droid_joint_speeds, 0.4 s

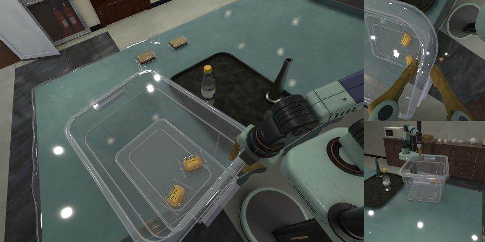R joints -76 8 105 -8 55 148, 161 291 285, 16 19 -97, -91 -35 -22, 28. Torso joints 842. Camera 21 449 756, 58 -11 -81, -38 -91 -14

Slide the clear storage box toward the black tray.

[-0.16, -0.46, 0.56, -0.05, -0.07, 0.20, 0.77, 0.000]
